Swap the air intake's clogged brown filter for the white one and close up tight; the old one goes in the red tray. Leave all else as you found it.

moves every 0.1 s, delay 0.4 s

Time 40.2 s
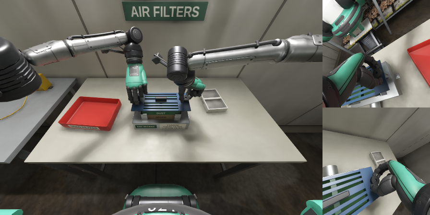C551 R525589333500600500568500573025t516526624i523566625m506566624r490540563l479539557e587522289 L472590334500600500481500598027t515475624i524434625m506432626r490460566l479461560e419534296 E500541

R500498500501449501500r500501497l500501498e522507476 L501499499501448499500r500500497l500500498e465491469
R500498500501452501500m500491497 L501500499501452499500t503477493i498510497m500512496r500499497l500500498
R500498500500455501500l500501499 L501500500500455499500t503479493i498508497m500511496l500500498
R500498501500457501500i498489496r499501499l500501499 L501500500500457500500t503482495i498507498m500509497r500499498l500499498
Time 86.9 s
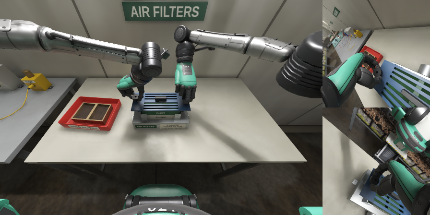C551 R525587333500600500507500400024t516527624i524566625m507566625r490543556l478542550e573532297 L473588334500600500585500447024t515473624i524434625m506433625r489457556l478458551e417516292 E500541

R500502500500559501500e547501478 L500502500499559500500e451505469
R500502500500560501500 L500502500499560500500
R501502500500559501500e546496469 L501502500500559500500t502481494i499510497m500507497e460512467
R501502500500554501500 L501502500500554500500i499509497
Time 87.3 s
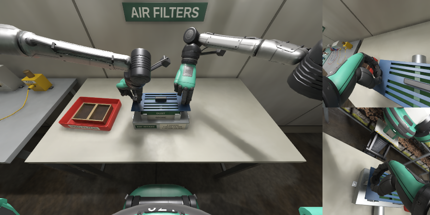C551 R525589334500600501466501406023t514527624i524565625m506566625r490543556l478542550e579532295 L472590334500600500556500417023t515473624i523435625m506434625r489457556l478458551e411516290 E500541

R501502500500548501500 L501502500499549499500t502482495m500507498
R501502501500544501500e524490475 L501503500499545499500t502480494i498510497e487508487
R501502501500542501500 L501502499499543499500t502479493m500508497
R501501500500541501500e514483481 L501502499499541500500t502478493
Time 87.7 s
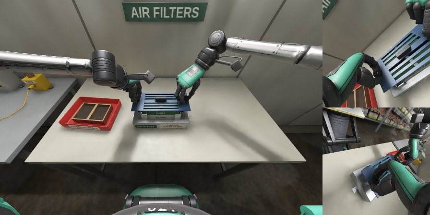C551 R525589334501600501407501462023t515527624i524565625m506566625r490543556l478542550e597532285 L472590334499600500477499403023t515473624i524435625m506434625r489457556l478458551e392519277 E500541

R501501500500540501500e507478484 L501502500499540499500i499511497e499526506
R501501500500538500500 L501502499499539499500
R500502500500537500500e500485494 L500502499499538499500
R501502500500537500500e500499499 L501502499499539500500
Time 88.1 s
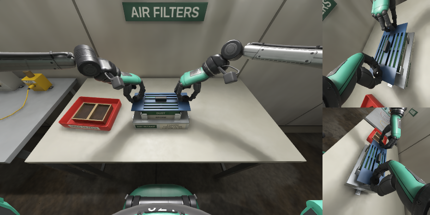C551 R525589333500600500403500523023t515527624i524566625m506566625r490543556l478542550e608527274 L472590334499600500424499435023t515473624i523435625m507434625r489457556l478458551e386522272 E500541

R501502500500541500500 L501501499499542500500
R501502501500544500500 L501501500499545500500
R500501501500549500500 L500501500499549500500
R501501501500554499500 L500501500499554500500e539506531
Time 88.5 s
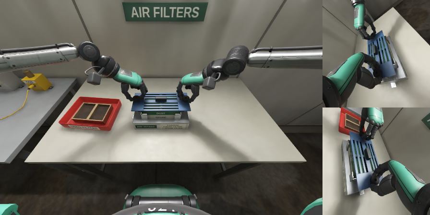C551 R525589333500600500429500570023t515527624i524566625m506566625r490543556l478542550e610519269 L472590335500600500401500483023t514473624i524435625m507434625r489457556l478458551e387530275 E500541

R501502501500558499500 L500501500499558500500
R501501501500559499500e454492534 L500500501499559500500t504479494e549500528
R501501501500560499500 L500500501499560501500
R501501501500560499500e451500528 L500500501499560501500e546493518
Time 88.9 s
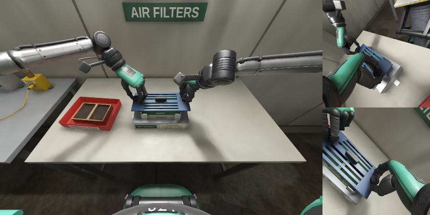C551 R525589333499600500486500599023t516527624i524566625m506565625r490543556l478542550e606518273 L472590335500600501412499547023t514473624i524435625m507434625r489457556l478458551e397535285 E500541

R500501500500547499500t501521494m500494498 L500500501499546501500e534487511
R500501500499524499500 L499500501499523501500
L499500500500507501500t502481495i498511497
R501501500499501499500t503519494i498492497
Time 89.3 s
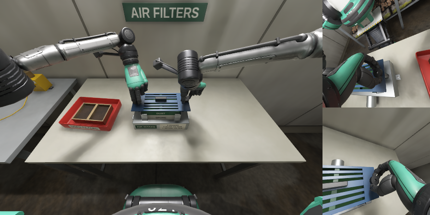C551 R525590334499600501564500577023t516526624i524565625m506564625r490543556l478542550e589516286 L472591335501600500477500597023t515473624i524435625m507434625r489457556l478458551e415536296 E500541

Rt503519495
Rt501510498i499496499m500497499 L499500501500499500500t501491498i499505499m500504499
Rt500501500i501500500m500500501 Lt501500500i501500500m500501500
Rt500499500i501501500m500501500 Lt501501500i500499500m500499500
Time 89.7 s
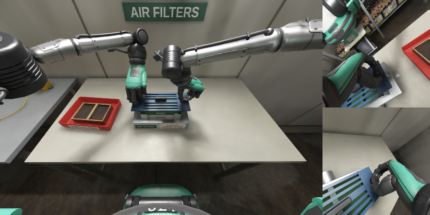C551 R525589334500600501585500553023t514526624i524565625m506565625r490543556l478542550e580516291 L472590334500600500509500600023t515473624i524435625m507434625r489457556l478458551e424532298 E500541

Rt500499500i500502500m500502500 Lt501501500i500499500m500499500
Rt500499499i500502500m500503499 L500501500t500502500i499498500m500498500
Rt500498500i500503500m500503500 Lt500503500i500497500m500498500
R500500499500487500500t501493500i500508500m500508500r500499502l500498503 L500500500500486500500t500507500i500492500m500492500r500502504l500501503
R500500500500465500500t501494500r500498506l500499503 L500500500501464500500r500501503e477501493
